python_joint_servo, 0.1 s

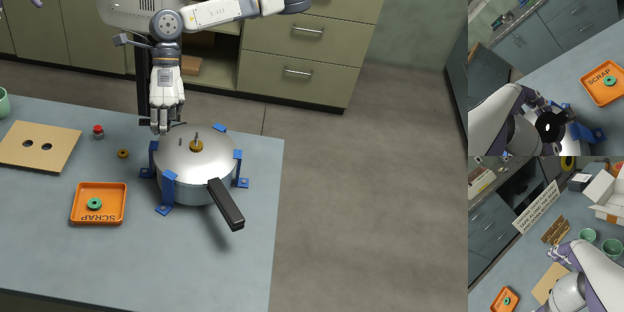R joints 108 57 -66 132 -105 99 -26, 483 -177 1155, 57 59 -58, 50 -80 -33, 96, tips 15 -12 123, 21 106 124, 4 106 125, -13 107 122, -28 104 102. L joints 120 43 -113 108 73 -73 81, 586 189 990, 0 0 -100, -97 -24 0, 43, tips 15 -17 124, 24 -74 125, 6 -75 125, -10 -43 56, -22 -42 51. Torso joints 599. Camera 1412 413 1777, -69 -3 -72, -14 99 9
right.servo_j([1.880, 0.997, -1.160, 2.296, -1.825, 1.728, -0.447])
right.gripper.move(0.096)
right.move_thumb(0.015, -0.012, 0.123)
right.move_index(0.021, 0.106, 0.124)
right.move_middle(0.004, 0.106, 0.125)
right.move_ring(-0.013, 0.107, 0.122)
right.move_little(-0.028, 0.104, 0.102)
left.servo_j([2.095, 0.745, -1.977, 1.881, 1.276, -1.277, 1.418])
left.gripper.move(0.043)
left.move_thumb(0.015, -0.017, 0.124)
left.move_index(0.024, -0.074, 0.125)
left.move_middle(0.006, -0.075, 0.125)
left.move_ring(-0.010, -0.043, 0.056)
left.move_little(-0.022, -0.042, 0.051)
torso.move(0.599)

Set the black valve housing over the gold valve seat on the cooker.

right.servo_j([1.880, 0.996, -1.161, 2.297, -1.826, 1.729, -0.446])
left.servo_j([2.134, 0.904, -1.979, 1.896, 1.317, -1.210, 1.167])
left.gripper.move(0.028)
left.move_thumb(0.016, -0.034, 0.121)
left.move_index(0.023, -0.066, 0.123)
left.move_middle(0.006, -0.066, 0.123)
left.move_ring(-0.010, -0.043, 0.055)
left.move_little(-0.021, -0.041, 0.051)
